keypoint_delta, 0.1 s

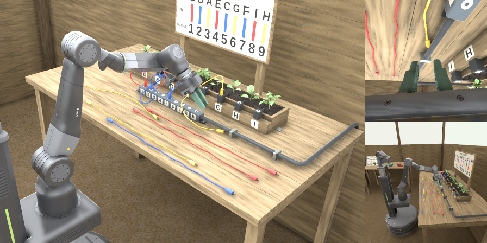R 107 755 1450, 57 79 -24, 38 0 93, 24. Base. Camera 866, 2 50 87, 100 -4 0

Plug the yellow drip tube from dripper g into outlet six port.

R507528498504499509495499489 B500500500
